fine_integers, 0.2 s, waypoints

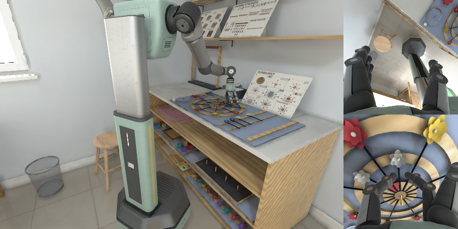R 590 -344 854, -10 -7 -99, -76 -64 12, 17, tips 0 -18 145, 23 102 130, 0 17 147, -23 102 130. L 411 331 1314, 0 0 -100, 0 -100 0, 126, tips 0 76 145, 23 -74 147, 0 -74 147, -23 -74 147. Base. Camera -786 -691 1308, 78 50 -38, 54 -84 -2
58970,-34439,85374,27539,-12751,-862,1708,0,-1814,14508,2303,10230,12951,0,1664,14703,-2303,10228,12954,41078,33095,131444,31412,13,-35,12610,0,7573,14487,2303,-7403,14656,0,-7403,14656,-2303,-7404,14656,0,0,0

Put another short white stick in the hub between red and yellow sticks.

57506,-36331,86576,28567,-10301,-796,1702,0,-1827,14504,2303,10223,12965,0,1677,14699,-2303,10150,12961,41042,33090,131441,31421,17,-8,12610,0,7574,14486,2303,-7403,14656,0,-7403,14656,-2303,-7404,14656,9,20,9
